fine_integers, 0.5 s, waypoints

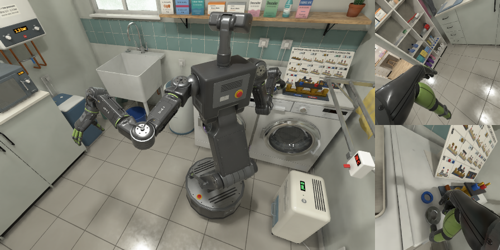R 195 -633 870, 1 1 -100, 3 -100 -1, 36, tips 15 11 113, 15 82 114, 6 43 75, -10 40 66, -21 39 60. L 75 698 1084, 0 -1 -100, 24 -97 1, 96, tips 15 12 123, 21 -106 124, 4 -106 125, -13 -107 122, -28 -104 102. Base. Camera -689 468 1700, 68 -25 -68, -39 -92 -5
19478,-63281,87036,-31312,-516,-141,3640,1487,1146,11255,1517,8246,11352,626,4326,7465,-1004,3982,6592,-2126,3900,5963,7487,69783,108379,31097,3808,34,9600,1503,1198,12309,2111,-10565,12424,398,-10619,12530,-1255,-10691,12154,-2815,-10436,10223,0,0,0

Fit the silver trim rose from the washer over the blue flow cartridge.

19530,-63133,85241,-31311,-513,-138,3663,1462,1151,11186,1445,8243,11322,628,4328,7477,-1008,3991,6521,-2102,3890,5967,7477,69774,108388,31094,3802,16,9600,1501,1195,12310,2112,-10563,12425,398,-10616,12531,-1257,-10692,12153,-2816,-10435,10223,-16,4,-2
